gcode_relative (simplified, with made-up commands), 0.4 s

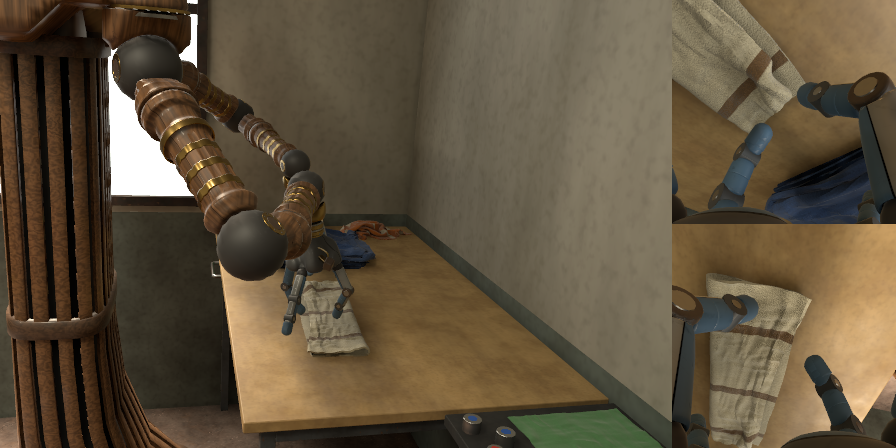R 452 -205 916, 15 -2 -99, -77 62 -13, 69, tips 0 -45 179, 146 0 157, 0 44 179, -146 0 157. L 492 194 900, 12 1 -99, -99 5 -12, 41, tips 0 30 179, 146 0 158, 0 -30 179, -146 0 157. Base. Camera 133 -1509 1484, 25 93 -26, 97 -24 7

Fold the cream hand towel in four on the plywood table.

T1 G91 G1 X14.3 Y7.8 Z-8.4 A1.1 B2.2 C-10.3 S69.6
T2 G91 G1 X10.9 Y0.0 Z-15.7 A-0.5 B2.9 C2.2 S40.4
